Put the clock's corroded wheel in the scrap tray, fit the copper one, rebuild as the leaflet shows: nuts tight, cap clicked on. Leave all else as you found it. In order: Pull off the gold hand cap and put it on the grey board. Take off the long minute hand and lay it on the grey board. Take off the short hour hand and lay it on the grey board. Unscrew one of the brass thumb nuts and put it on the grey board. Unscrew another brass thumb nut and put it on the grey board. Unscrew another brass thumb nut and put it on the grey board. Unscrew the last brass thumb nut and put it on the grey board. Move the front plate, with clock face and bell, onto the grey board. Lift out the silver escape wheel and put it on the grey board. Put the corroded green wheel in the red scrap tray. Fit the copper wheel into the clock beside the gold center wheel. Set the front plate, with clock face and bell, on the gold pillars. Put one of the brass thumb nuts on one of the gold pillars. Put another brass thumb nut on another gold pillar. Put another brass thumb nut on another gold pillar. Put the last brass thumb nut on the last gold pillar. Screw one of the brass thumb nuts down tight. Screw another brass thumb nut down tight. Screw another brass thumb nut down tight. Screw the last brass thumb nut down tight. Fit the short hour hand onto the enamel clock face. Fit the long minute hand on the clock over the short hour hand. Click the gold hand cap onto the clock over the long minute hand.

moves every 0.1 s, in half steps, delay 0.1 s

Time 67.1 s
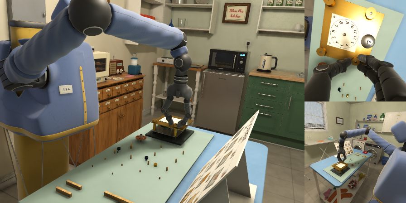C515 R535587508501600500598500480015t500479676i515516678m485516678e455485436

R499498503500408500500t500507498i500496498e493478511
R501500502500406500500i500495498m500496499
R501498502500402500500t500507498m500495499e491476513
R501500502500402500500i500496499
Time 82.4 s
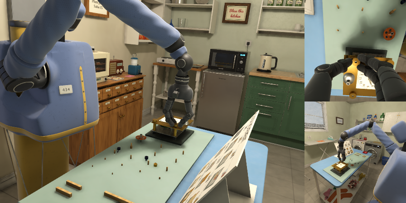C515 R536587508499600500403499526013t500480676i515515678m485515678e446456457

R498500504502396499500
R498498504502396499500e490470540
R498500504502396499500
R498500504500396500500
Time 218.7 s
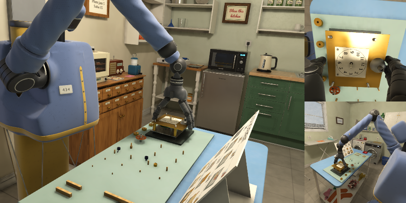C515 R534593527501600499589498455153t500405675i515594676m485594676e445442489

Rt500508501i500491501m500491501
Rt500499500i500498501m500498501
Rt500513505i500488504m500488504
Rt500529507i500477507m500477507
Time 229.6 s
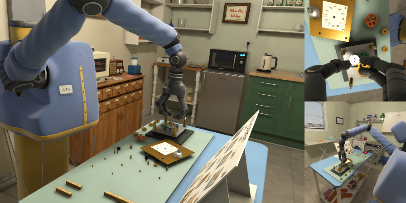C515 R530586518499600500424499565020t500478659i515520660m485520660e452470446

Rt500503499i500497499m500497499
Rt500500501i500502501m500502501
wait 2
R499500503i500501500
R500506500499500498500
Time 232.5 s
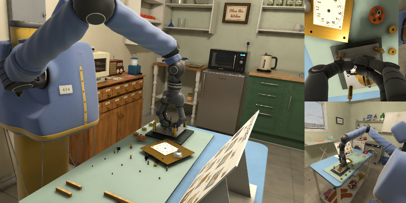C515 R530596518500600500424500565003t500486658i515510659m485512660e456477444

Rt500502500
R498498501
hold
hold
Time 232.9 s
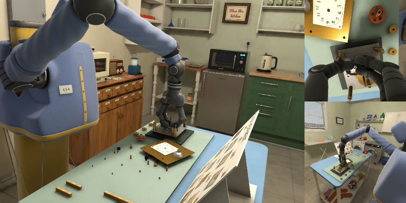C515 R530596518500600500424500565002t500486658i515509659m485512660e456477444

Rt500502499m500497499
Ri500499500m500496499
Rt500503499
Rm500496498
hold
R499496503
R499488503
R499480503t500502499
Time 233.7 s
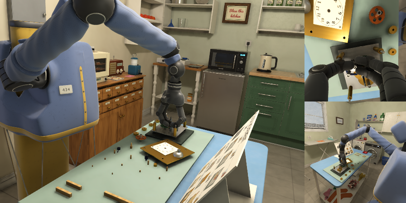C515 R530596518500600500424500565001t500486659i515508659m485512661e455476444

R499474503i500501500m500497498e492484505
R499472503
R501472502
R501474502
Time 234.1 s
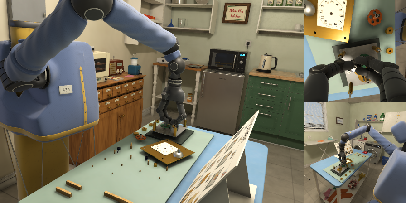C515 R530591518500600500424500565002t500486659i515509659m485512660e453473445

R499474503
R495478496
R488484481
R477490460
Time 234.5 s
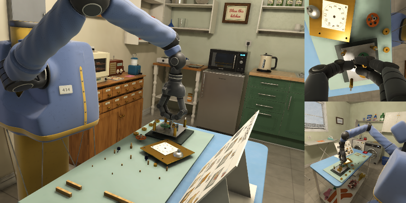C515 R530586517500600500424500565002t500486659i515509659m485512660e450471443

R464498435
R452506417e444502434
R445512402e434504426
R442514397e429510424
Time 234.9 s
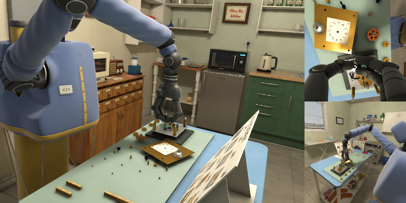C515 R521587501500600500424500565002t500486659i515509659m485512660e438471429

R441520395e426516424
R441522395e425520426
R442522397e424522432
R443524399e425524436
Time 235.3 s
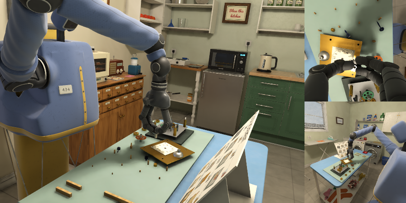C515 R509592477501600501424500565002t500486659i515509659m485512660e421474413

R445526402e428524441
R450526413e435524449
R457526428e444524460
R469522444498502501500e459522469
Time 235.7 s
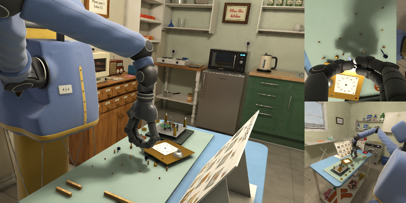C515 R499597459501600501424500565002t500486659i515509659m485512660e409478404

R478520462e474518478
R487518480
R494516494
R498510501
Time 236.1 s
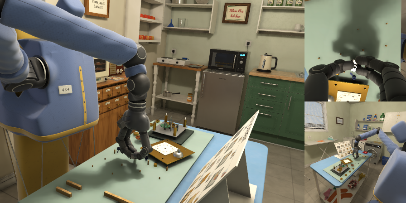C515 R493603449500600500425500566002t500486659i515509659m485512660e402482399

R499504503
hold
hold
Rt500501499m500497499
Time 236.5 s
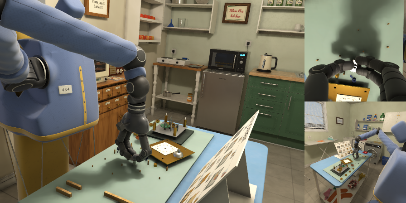C515 R493604449500600500425500566002t500486659i515509659m485512660e403483399

Rt500501500m500499500
Rt500499500i500501500m500501500
Rt500498500i500503500m500502500
Rt500496500i500504500m500504500
Rt500495500i500505500m500505500
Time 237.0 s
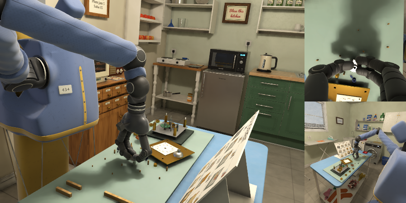C515 R493604449500600500425500566004t500485659i515510659m485513660e403483399

Rt500491500i500510500m500510500
Rt500492500m500510500
Rt500492501i500507501m500506501
Rm500501501
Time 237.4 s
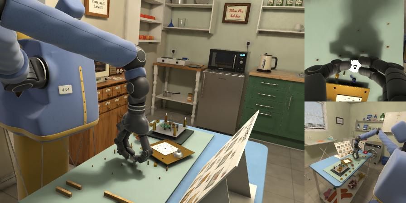C515 R493604449500600500425500566020t500477658i515518659m485521659e403483399

hold
R499492503t500499500
R499486503
R499480503t500503500
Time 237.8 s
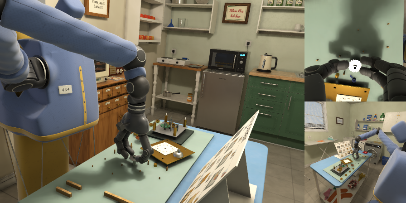C515 R493603449500600500425500566026t500473659i515521660m485522660e402482399

R500476504t500506500i500498500m500497500
R506474517t500503499m500498499
R513474536500502500500t500503500m500498500
R527474566500506500500t500501499m500499499e542482530
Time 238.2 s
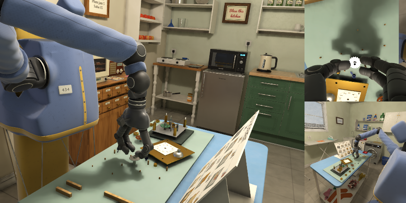C515 R494599451500600500425500566020t500477658i515520660m485520660e404480401

R536474591500510500500t500502499i500498499m500498499e563478543
R544474607498514501500t500500499i500499500m500499500e576482549
R547474617500518500500t500501499i500498499m500498499e582488555
R548476621500520500500t500500501i500501500m500501500e584490558
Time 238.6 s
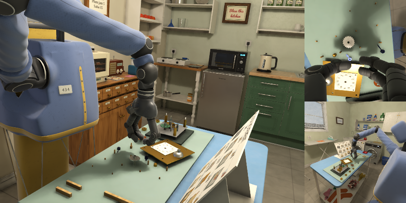C515 R502593471500600499431500572018t500479657i515519660m485519660e419474412

R548478621500520500500e584492563
R548480621502522499500i500501501m500501501e581494565
R547480619502522499500e576496568
R544480612502520499500e570500567
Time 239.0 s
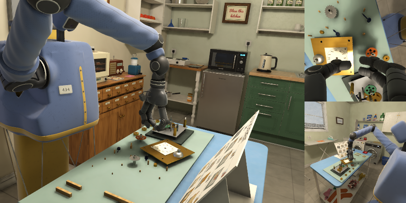C515 R513589497500600500443500582018t500479658i515519660m485520660e438472428

R541484602502518499500e564502564
R533488583502514499500
R525490567502512499500
R516492544
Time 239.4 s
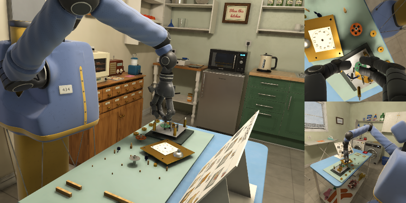C515 R521586515500600500453500588018t500479658i515519660m485520660e447471439

R510494527499504498500
R504496514
hold
hold
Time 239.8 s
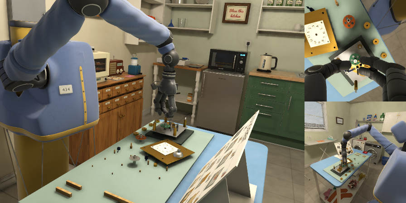C515 R523585522500600499457501590018t500479658i515519660m485520660e451471444

hold
R499500503
hold
hold
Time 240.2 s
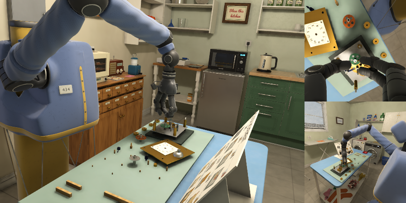C515 R523586522500600500457500590018t500479658i515519660m485520660e451471443

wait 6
R499504503
R498512504501502502500
R498522504
R499528503
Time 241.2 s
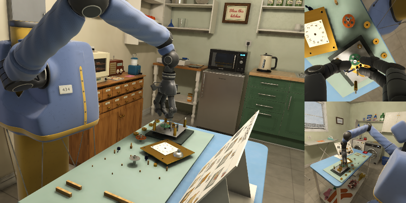C515 R523587522500600500457500590018t500479658i515519660m485520660e452473443

R499532503
R499532503
R499528503e507514496
R499520503e505512497
